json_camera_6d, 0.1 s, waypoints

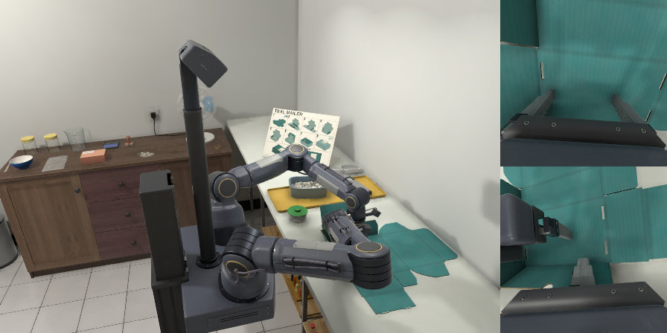R 346 334 1338, 33 71 62, 21 58 -79, 0. L 392 316 1451, 5 90 43, 21 41 -89, 110. Base. Camera 935, -4 -90 -43
{"right": {"position": [0.346, 0.334, 1.338], "rotation": [0.920, -0.388, -0.046, 0.207, 0.582, -0.786], "gripper": 0.000}, "left": {"position": [0.392, 0.316, 1.451], "rotation": [0.976, -0.131, 0.172, 0.211, 0.408, -0.888], "gripper": 0.110}, "base": [0.000, 0.000, 0.000]}

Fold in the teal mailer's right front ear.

{"right": {"position": [0.334, 0.293, 1.308], "rotation": [0.920, -0.390, -0.047, 0.208, 0.584, -0.784], "gripper": 0.001}, "left": {"position": [0.391, 0.327, 1.457], "rotation": [0.978, -0.125, 0.170, 0.207, 0.410, -0.888], "gripper": 0.110}, "base": [0.000, 0.000, 0.000]}
